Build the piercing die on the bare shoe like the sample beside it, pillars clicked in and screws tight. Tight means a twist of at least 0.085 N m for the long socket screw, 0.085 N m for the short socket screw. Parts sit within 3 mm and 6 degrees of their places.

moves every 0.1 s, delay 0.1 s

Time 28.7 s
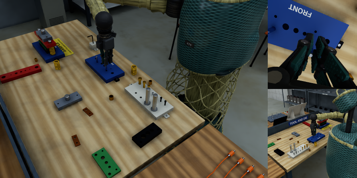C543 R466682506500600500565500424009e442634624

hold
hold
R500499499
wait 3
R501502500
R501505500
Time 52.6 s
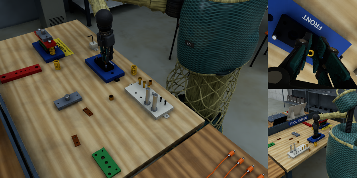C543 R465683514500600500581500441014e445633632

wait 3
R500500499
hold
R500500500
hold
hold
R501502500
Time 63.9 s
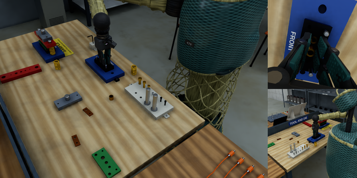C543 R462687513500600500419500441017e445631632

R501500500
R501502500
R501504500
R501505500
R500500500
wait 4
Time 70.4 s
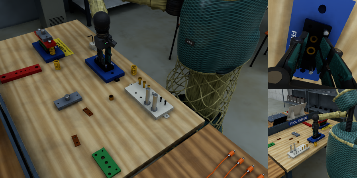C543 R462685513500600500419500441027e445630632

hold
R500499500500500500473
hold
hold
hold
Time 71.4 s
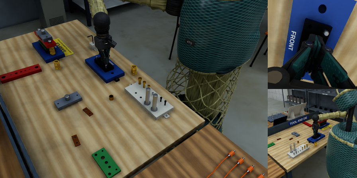C543 R462686513500600500419500441000e445630632

R500509499
R500513499
R500517500
R500518500
R500515500
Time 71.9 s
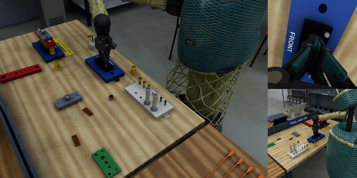C543 R462688513499600501419499441000e445630632

hold
hold
R500502500e500506502
R500495500e501502502
R501493500
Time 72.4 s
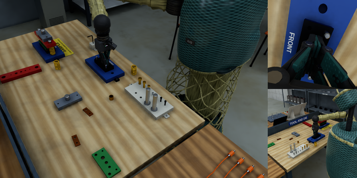C543 R462689513499600501419500441000e445631632

hold
hold
hold
hold
hold
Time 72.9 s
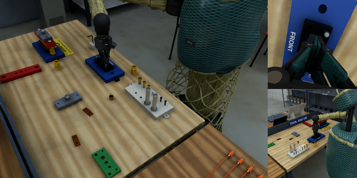C543 R462687513500600500419500441000e445631632

R501487499500500500532
R501475495
R504475481500501500500
R508484465500502500500e488493461
R511495454500503500500e486497449
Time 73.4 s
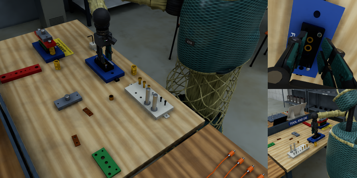C543 R463679508500600500419500442032e444627628

R512503450500503500500e487499445
R512508450500503500500e489502446
R512510450500504500500e492502445
R512511449499504501500e495503445
R512512450499504501500e497504448
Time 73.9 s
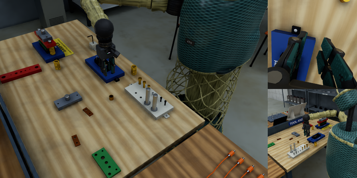C543 R469681481500600501415501447032e437627599

R512511452499503500500e499504451
R511511454499503500500e501504454
R510511459499503500500e503504458
R508509465499503500500e504504464
R506506474e503505475
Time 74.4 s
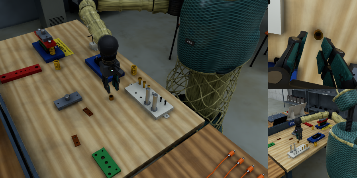C543 R475687456500600501412501452032e437629572

R504504481499501501500
R502502490
hold
hold
hold
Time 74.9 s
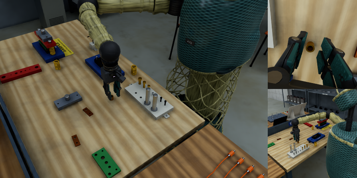C543 R476689450500600500411500454032e438630564

hold
hold
R499509502
R498517504
R498518503e499511503
R500514501
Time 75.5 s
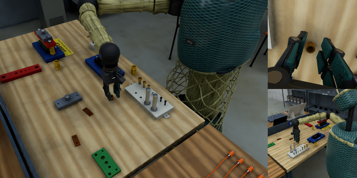C543 R475693451500600500411500454032e438631565

R501507500
hold
hold
hold
R500500500500500500468
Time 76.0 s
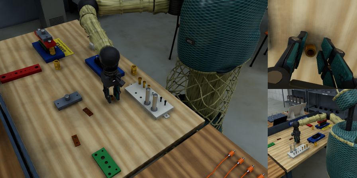C543 R475696451500600500411500454032e438633565

hold
hold
hold
R500498500
R500487502
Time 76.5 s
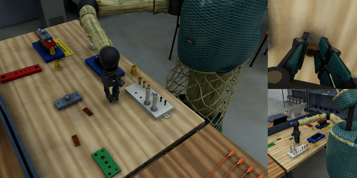C543 R475696451500600500411500454021e438633565

R499476507e499488508
R495473520500501500500e497491522
R491477534e496493536
R487482543500502499500e497492544
R487486547501502499500e498494550
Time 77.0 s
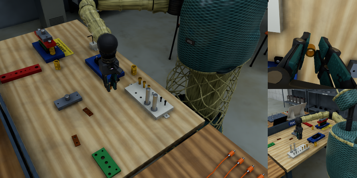C543 R473686459499600499411499454021e437629574

R487485548501502500500e500494551
R488485548501502500500e502496552
R488486548e505494550
R487487549501502500500e507497553
R486488550e510498552
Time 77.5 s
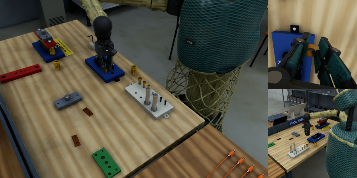C543 R466678488500600499410499457021e438626602

R487492549501502500500e512499552
R487495548e514501552
R487498545501501499500e515503549
R490507537501501499500e514505539
R494517525e510507527
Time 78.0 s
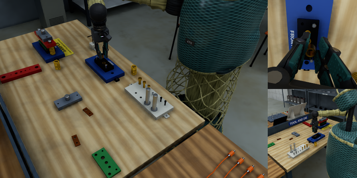C543 R459675513500600500408500460021e445626631

R497520511e504510513
R499517503
R501511500
hold
hold
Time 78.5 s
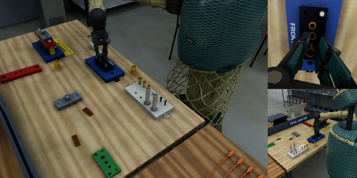C543 R458683518500600500408501460021e448630638

hold
hold
R500502499
R500505499500500501500
R500505499
R501504500
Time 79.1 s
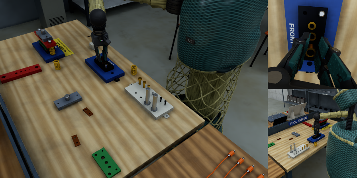C543 R457684518500600500408500460021e448630638

R501504500
R500504500
R500503499
hold
hold
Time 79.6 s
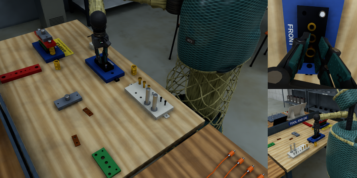C543 R457687518500600500408500460021e447631638

hold
R500503500
R500506500
R501505500
hold
hold
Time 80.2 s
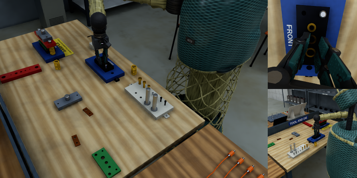C543 R457688518499600500408500460021e448631638

hold
R500499500500500500510
R500499500500500500507
hold
hold
R501492499
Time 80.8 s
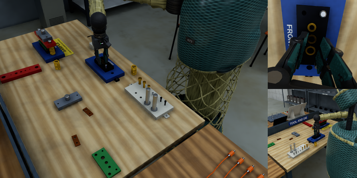C543 R457688518500600500408500460028e448631638

R501479499
R499472489500503500500
R496477471500508500500e488495471
R493487455500513500500e484498455
R492498448500516500500e483498448
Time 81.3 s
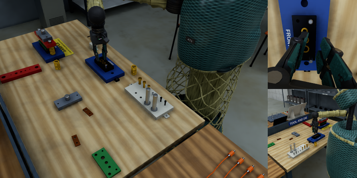C543 R456678510500600500405500468028e445628632

R492502447500518500500e486499446
R492504445500519500500e488498444
R492507444500519500500e490502445
R491506445499519501500e493501447
R492508446499519501500e496502448
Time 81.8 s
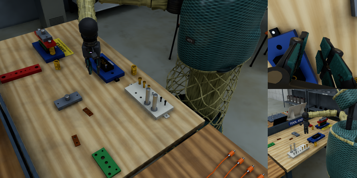C543 R451679481501600501400501502028e438627602

R492509446499518501500e498504448
R491508444499518501500
R491508445499519501500e503502448
R492508445499519501500e505504448
R492508446499518501500e508505449
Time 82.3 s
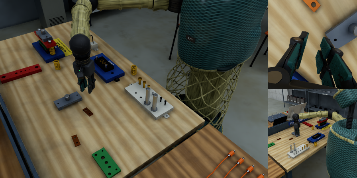C543 R446684451501600501407500536028e437628573

R491507446499519501500e510503448
R491507446499519501500e513503448
R492509446499518501500e515505448
R491508445499519501500e518503447
R491509447500519501500e521506447
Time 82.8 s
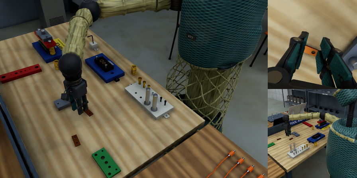C543 R441688421501600501425500566028e443630544

R491505446499518501500e525503446
R492506451499516501500e526504450
R493504457499515502500e526501456
R495506466499512502500e523505463
R495502474499509501500
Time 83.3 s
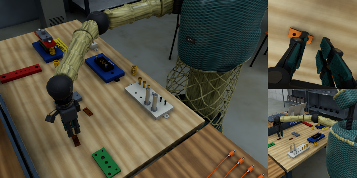C543 R437692397501600501447500585028e456633515

R496501485499506501500
R498501494
hold
hold
hold
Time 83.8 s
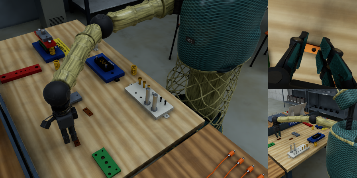C543 R435692390500600500455500589028e462633507

R508507501500500500540
R514515503500500500540
R512518503500500500539
R506515502
R503509501
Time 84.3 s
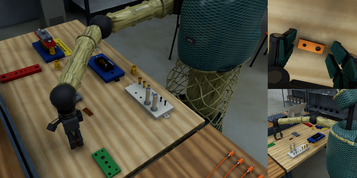C543 R440698390500600500455500589070e461635509

hold
hold
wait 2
R501500500500500500460
R501500500500500500460
R500500500500500500460
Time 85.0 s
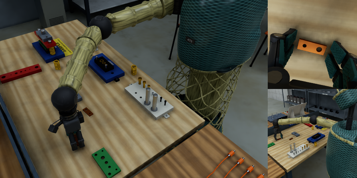C543 R440700391500600500455500589067e460636509

R500500500500500500460
R500500500500500500490
R500500500500500500490
R501493501500500500490e498500502
R502480505e495492506
R504474517500495500500e486489520
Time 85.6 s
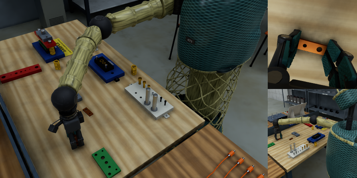C543 R440699391500600500455500589055e460636509

R507476533500486500500e475488537
R511488547500480499500
R510491552500477499500e472495553
R512494554501476499500e475499554
R513492554502476499500e479498551
